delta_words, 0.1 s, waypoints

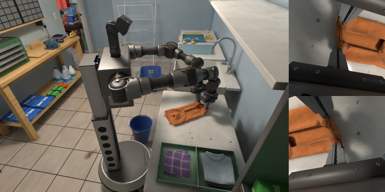R 415 810 959, -5 100 5, 92 3 38, 3. L 379 809 1040, 8 96 -27, -92 -3 -39, 3. Base. Camera 1713, -3 58 81, 100 4 0

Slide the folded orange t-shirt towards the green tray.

R left 15 up 23 near 6 tipaway 0 open 3 L left 14 up 22 near 6 tipaway 1 tipright 1 open 3 B500500501
